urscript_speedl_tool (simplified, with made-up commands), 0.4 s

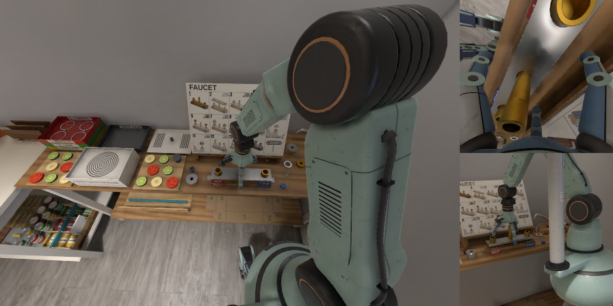R 47 629 344, 0 100 -2, 3 2 100, 142, tips 0 -82 146, 71 41 147, -71 41 147. Base. Camera 689, 0 82 57, 100 0 0

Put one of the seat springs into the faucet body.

speedl(in_tool([0.000, 0.000, -0.021, 0.00, 0.00, 0.00]), a=5)
rq_move(0)
set_thumb([0.000, 0.000, 0.000])
set_index([0.000, 0.000, 0.000])
set_middle([0.000, 0.000, 0.000])
set_base([0.000, 0.000, 0.000])
